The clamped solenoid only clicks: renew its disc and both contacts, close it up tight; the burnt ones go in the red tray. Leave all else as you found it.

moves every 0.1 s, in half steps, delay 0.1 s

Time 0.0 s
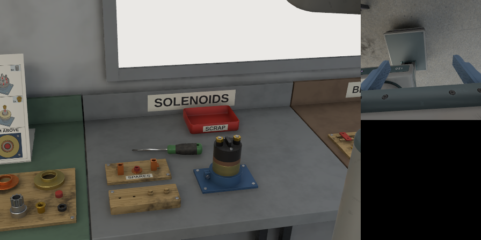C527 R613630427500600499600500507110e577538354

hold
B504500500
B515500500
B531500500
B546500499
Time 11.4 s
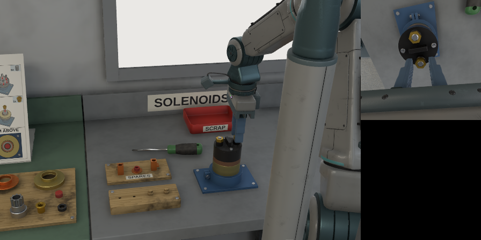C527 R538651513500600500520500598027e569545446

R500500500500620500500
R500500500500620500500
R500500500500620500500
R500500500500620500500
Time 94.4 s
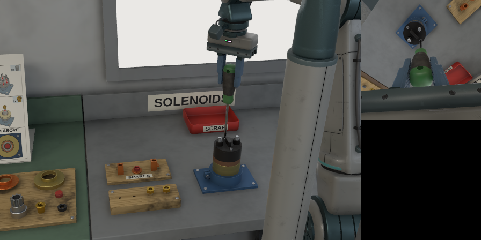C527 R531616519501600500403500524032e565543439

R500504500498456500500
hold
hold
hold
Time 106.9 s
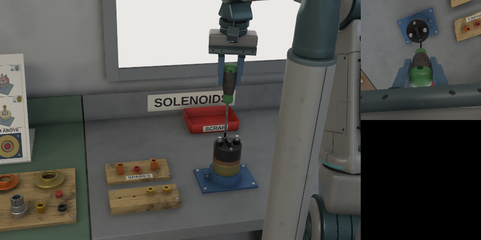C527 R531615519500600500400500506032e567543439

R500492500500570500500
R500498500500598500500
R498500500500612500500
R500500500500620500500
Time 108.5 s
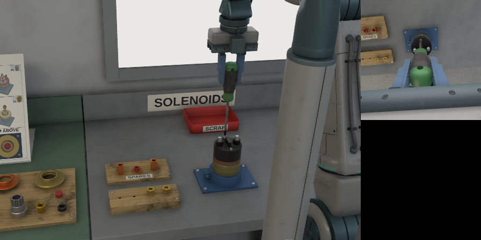C527 R531615519500600500600500499032e561543437

R500498500500620500500
R500500498500620500500
R502500500500620500500
R502500498500620500500
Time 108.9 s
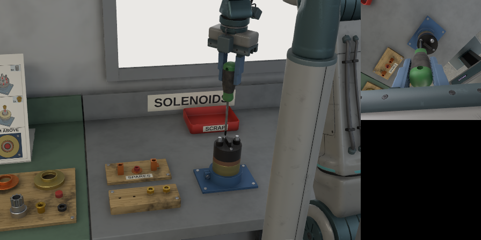C527 R531615519500600500567499426032e559543437

R500500498500620500500
R500500498500610502500
R500500500500596500500
R500502500500560500500
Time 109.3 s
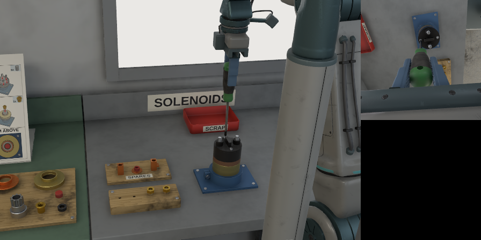C527 R531615519500600500491500400032e558543436

R500506500
R500510500
R500510500500494500500
R502508500500464500500
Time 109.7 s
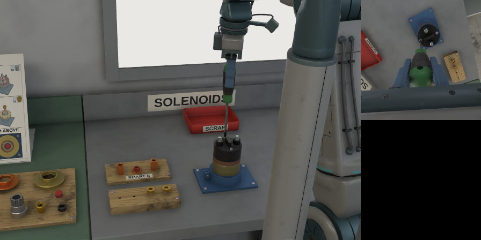C527 R531616518500600500490500401032e558543436

R502504500500428500500
R500506502500400498500
R500506502500386498500
R500506502500380498500
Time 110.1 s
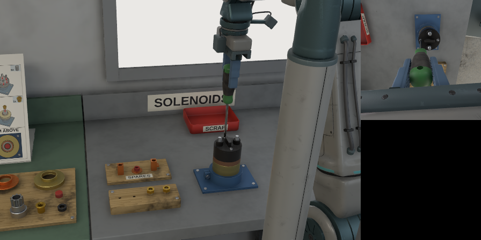C527 R531616519500600500555500416032e559543437

R502504502500378500500
R500506502500378500500
R500506502500378500500
R498506502502378500500
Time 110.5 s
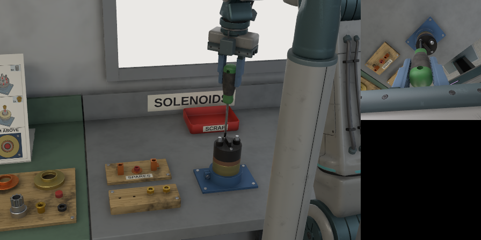C527 R531616519500600499597500474032e560543437

R498504502502378500500
R498504502502378500500
R498504502500378500500
R498504502500378500500
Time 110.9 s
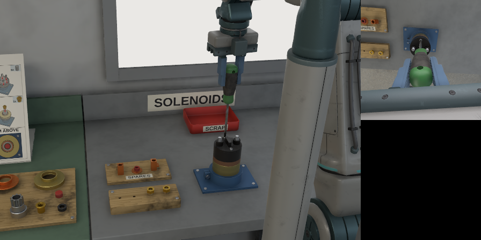C527 R531616519501600499579500562032e562543438

R498504500500378500500
R498504500500378502500
R500504500500378502500
R500504500500378502500
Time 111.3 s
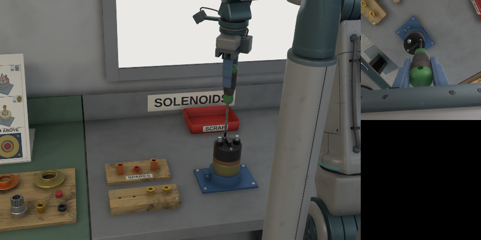C527 R531616519501600500518500598032e563543439

R498504500500378500500
R498504498500376500500
R498504498500376500500
R500504498500378502500
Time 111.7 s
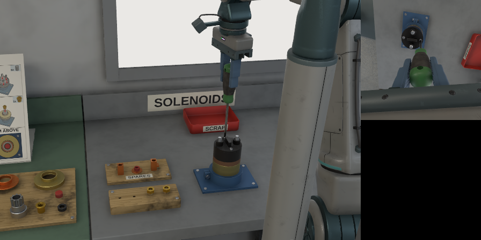C527 R531616519501600500439501579032e565543439

R500506500498380502500
R500506500498388500500
R500506500498402500500
R500506498500438500500
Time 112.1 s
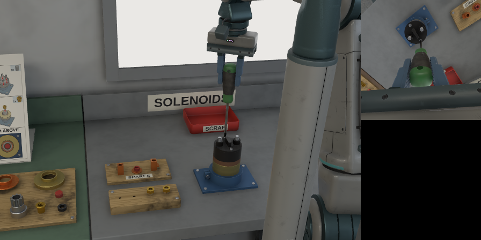C527 R531616519501600500400501510032e567543440

hold
hold
hold
R500496500
R500490500498506500500
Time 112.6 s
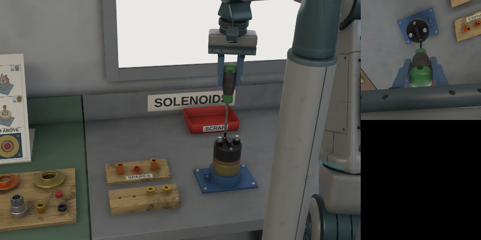C527 R531616518501600501400501505032e567543439

R500488500498536502500
R500494500500570500500
R500498502500598500500
R498500500500612500500
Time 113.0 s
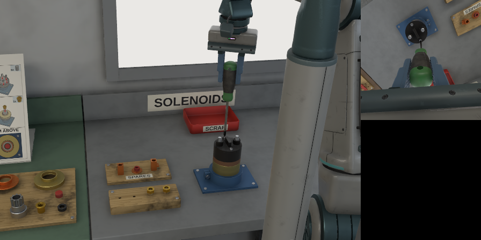C527 R531614518500600500407500536032e566543439

R500498500500618500500
R500498500500620500500
R500500502500620500500
R500500502500620500500
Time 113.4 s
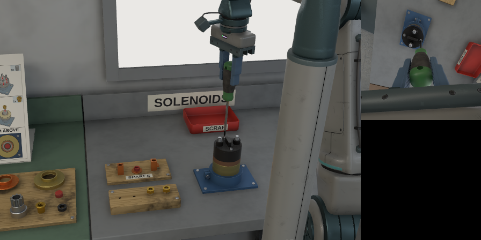C527 R530614519500600500472500596032e564543439

R502500502500620500500
R500498500500620500500
R502500500500620500500
R502500500500620500500
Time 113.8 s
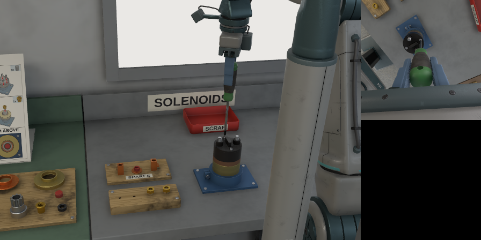C527 R531614519501600500551500586032e563543438

R502500500500620500500
R500498500500620502500
R500498500500620502500
R502500500500620500500
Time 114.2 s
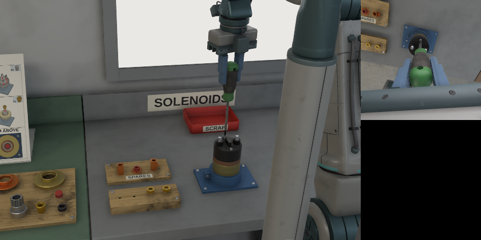C527 R531614519500600500595500530032e561543437

R502500500500620500500
R500500500500620500500
R500500498500620500500
R502500498500622500500
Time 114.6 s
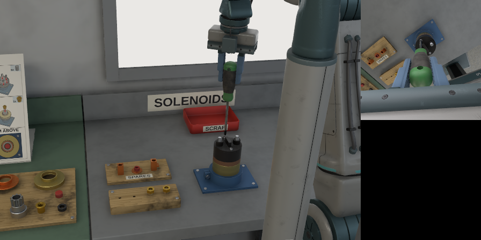C527 R531614519500600500587500450032e560543437

R502500498500622502500
R500498500500618502500
R500498500500610500500
R500500500500594500500
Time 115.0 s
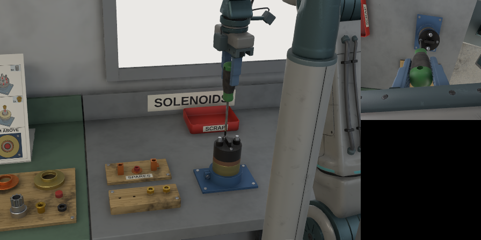C527 R531614519500600500522500402032e559543436

R500504498500560500500
R500506498
R500510500
R500510500500494500500
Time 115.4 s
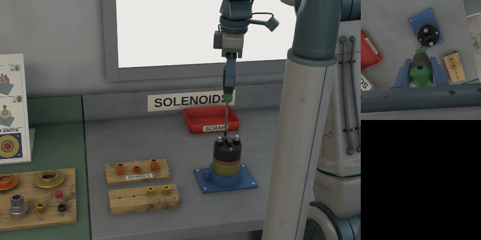C527 R531616519500600500487500401032e558543436

R502506500500464500500
R502504500500430498500
R502504502500400498500
R500504502500386498500
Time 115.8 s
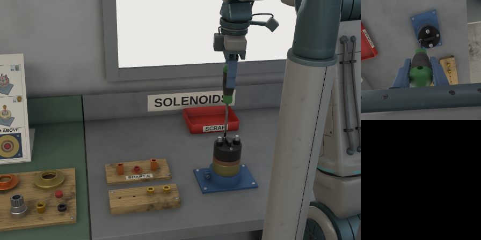C527 R531616518500600500527500404032e559543436

R502504502500380498500
R500504502500378498500
R500504502500378500500
R500504502500378500500
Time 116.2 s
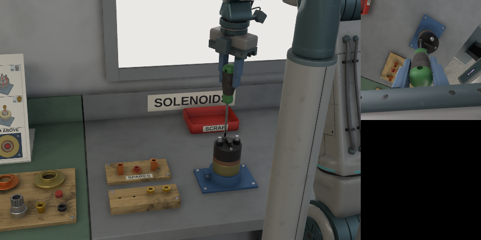C527 R531616518500600500584500445032e560543437

R500504502500378500500
R498504502500376500500
R498504502500376500500
R498504502502378500500
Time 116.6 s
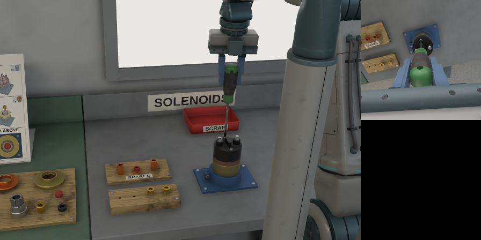C527 R531616519500600499597500525032e562543438

R498504500502378500500
R498504500502378500500
R498504502500378500500
R500504502500378502500
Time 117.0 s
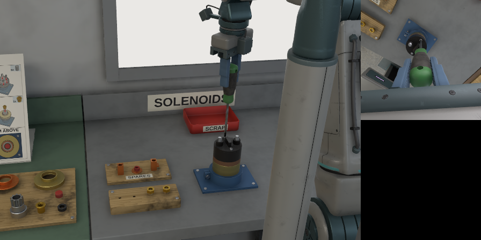C527 R531616519501600500547500588032e563543439

R500504500500378502500
R498504498500378502500
R498504498500378500500
R498504500500378500500
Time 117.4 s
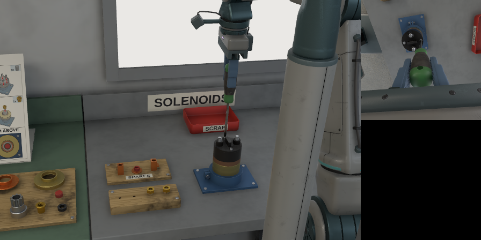C527 R531616519501600500467500594032e565543439

R500504500500378502500
R500504498500378502500
R500504498500386500500
R500506498500402500500
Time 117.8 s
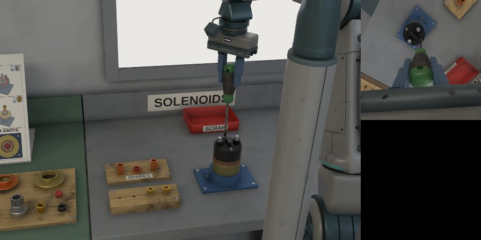C527 R531616518501600501405500531032e567543439

R500506500498440500500
R500506500498474500500
hold
hold
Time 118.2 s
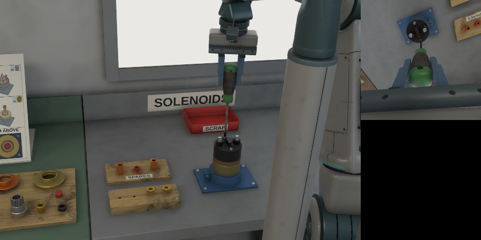C527 R531616518500600500400500505032e567543440

R500496500
R500490500498506500500
R500488500498536500500
R500494498500570500500
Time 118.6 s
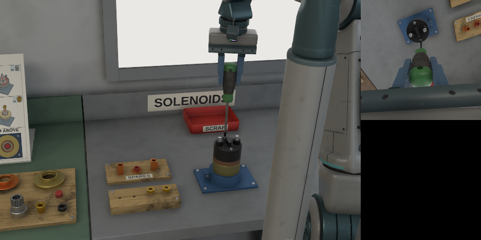C527 R531615518500600500400500508032e567543440

R498498500500598500500
R498500500500612500500
R500498502500620500500
R500498502500620500500
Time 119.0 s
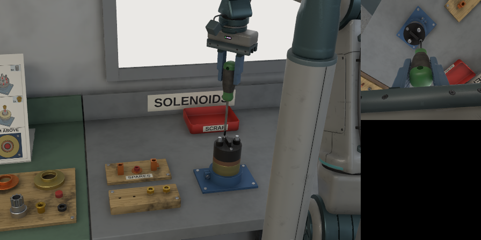C527 R530614518500600499428501569032e565543439

R500498502500620500500
R500500502500620500500
R500500500500620500500
R502500500500620500500
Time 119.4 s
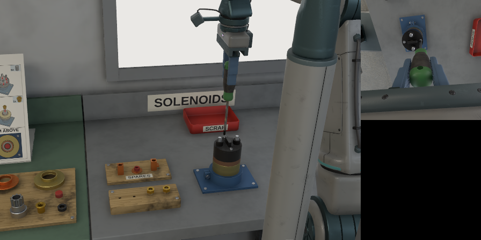C527 R530614519500600500513500599032e564543438

R502500500500620500500
R502500500500620500500
R500500500500620500500
R502500500500620500500
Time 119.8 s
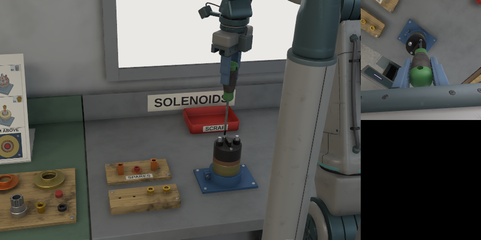C527 R531614519500600500575500566032e562543438

R500498500500620500500
R502498500500620500500
R502498500500620500500
R502500500500620502500
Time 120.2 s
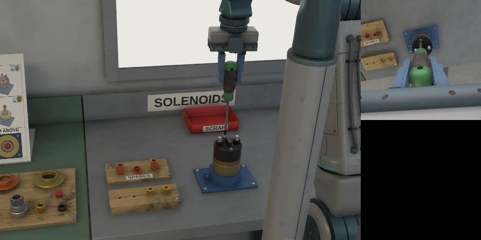C527 R531614519501600500599499489032e561543437

R500500500500620502500
R500500498500620500500
R500500498500620500500
R500500498500620500500
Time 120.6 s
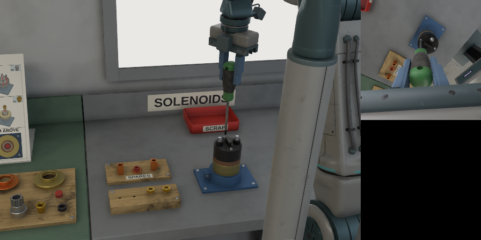C527 R531614519500600500559500419032e559543437

R500498498500610500500
R500500500500594500500
R500504500500560500500
R500506500
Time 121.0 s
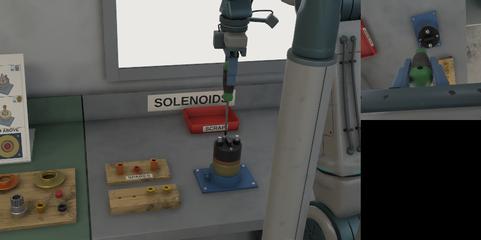C527 R531614519500600500492500400032e558543436

R502508500
R502510500500494500500
R502508500500464500500
R502504500500430500500
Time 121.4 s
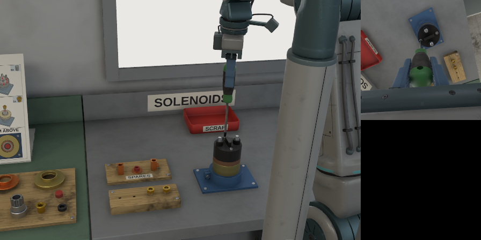C527 R531616518500600500490500401032e558543436

R500504502500400498500
R500504502500386498500
R500504502500378498500
R500504502500378500500
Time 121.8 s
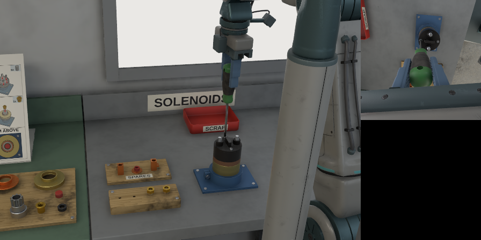C527 R531616519500600500555500416032e560543437

R500504502500378500500
R500504502500378500500
R500504502502378500500
R498504500502378500500
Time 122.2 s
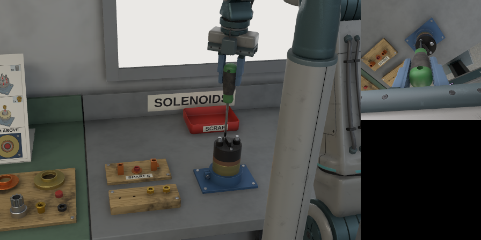C527 R531616519500600499600500494032e561543438

R498504500502378500500
R498504502502378500500
R498504502500378500500
R498504502500378500500
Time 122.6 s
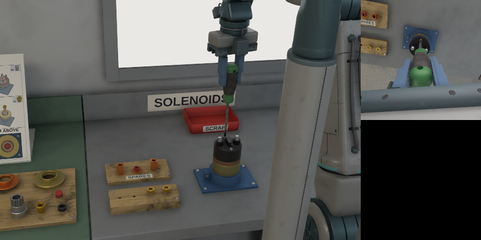C527 R531616519500600499572500570032e562543438

R498504500500378500500
R498504500502378502500
R498504498500378502500
R498504500500378500500
